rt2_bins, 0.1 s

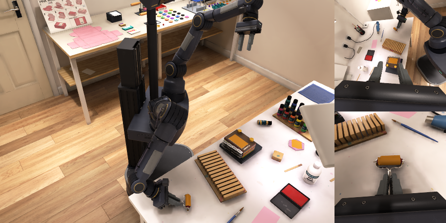R 228 -596 767, 73 17 -66, 23 -97 0, 9. L 430 -45 1265, -5 -67 -74, -80 47 -37, 36. Base. Camera 323 -1236 1826, -16 75 -64, 98 22 0

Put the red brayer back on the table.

0 128 128 128 128 128 128 181 128 128 128 128 128 128 172 128 128 128
